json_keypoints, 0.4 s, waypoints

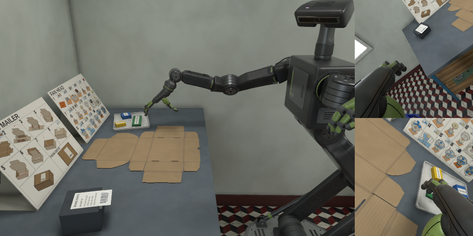R 690 -256 92, -14 5 -99, 99 1 -14, 96, tips 15 -36 106, 21 130 107, 4 130 108, -13 130 105, -30 124 85. L 157 569 357, 0 0 -100, -100 0 0, 96, tips 15 36 107, 21 -130 107, 4 -130 108, -13 -131 105, -30 -123 85. Base. Camera 538 1115 605, 5 -93 -36, -100 -4 -2
{"right": {"points": [706.0, -262.3, 210.3, 632.1, -256.5, 99.5, 747.0, -255.4, 83.6], "thumb": [15.4, -36.0, 106.3], "index": [21.2, 129.6, 107.2], "middle": [3.8, 130.2, 108.3], "ring": [-12.7, 130.5, 104.8], "little": [-30.3, 123.6, 85.2]}, "left": {"points": [157.4, 569.3, 477.4, 99.4, 569.0, 357.3, 215.4, 569.1, 357.4], "thumb": [15.4, 35.9, 106.8], "index": [21.1, -129.8, 107.4], "middle": [3.9, -130.3, 108.4], "ring": [-12.7, -130.6, 104.7], "little": [-30.1, -123.4, 85.5]}, "base": [0.0, 0.0, 0.000]}

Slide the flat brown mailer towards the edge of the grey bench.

{"right": {"points": [705.7, -262.5, 210.4, 631.8, -256.6, 99.7, 746.7, -255.5, 83.8], "thumb": [15.5, -36.4, 106.2], "index": [21.1, 129.5, 107.3], "middle": [3.9, 130.2, 108.1], "ring": [-12.6, 130.8, 104.5], "little": [-30.8, 125.3, 83.0]}, "left": {"points": [221.3, 522.1, 453.8, 161.3, 521.2, 334.8, 277.2, 521.1, 332.9], "thumb": [15.3, 21.2, 117.7], "index": [21.1, -107.8, 123.3], "middle": [3.9, -108.7, 124.3], "ring": [-12.6, -109.6, 120.3], "little": [-28.1, -105.0, 102.3]}, "base": [-0.1, -0.1, 0.000]}
